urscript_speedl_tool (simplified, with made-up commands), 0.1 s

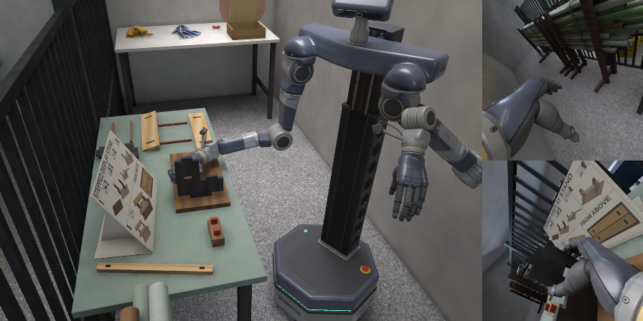R -190 788 1126, 21 -12 -97, -98 -1 -21, 79, tips 15 -1 125, 20 93 126, 4 94 125, -13 93 122, -28 91 109. L 422 665 810, -11 99 -7, 21 9 97, 96, tips 15 12 123, 21 -106 124, 4 -106 125, -13 -107 122, -28 -104 102. Base. Camera 916, 0 55 84, 100 0 0

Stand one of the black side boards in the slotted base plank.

right: speedl(in_tool([-0.031, -0.002, -0.003, 0.00, 0.00, 0.00]), a=5)
right: rq_move(85)
right: set_thumb([0.000, 0.000, 0.000])
right: set_index([0.000, 0.000, 0.000])
right: set_middle([0.000, 0.000, 0.000])
right: set_ring([0.000, 0.000, 0.000])
right: set_little([0.000, 0.000, 0.000])
left: speedl(in_tool([0.000, 0.000, 0.000, 0.00, 0.00, 0.00]), a=5)
left: rq_move(0)
left: set_thumb([0.000, 0.000, 0.000])
left: set_index([0.000, 0.000, 0.000])
left: set_middle([0.000, 0.000, 0.000])
left: set_ring([0.000, 0.000, 0.000])
left: set_little([0.000, 0.000, 0.000])
set_base([0.000, 0.000, 0.00])
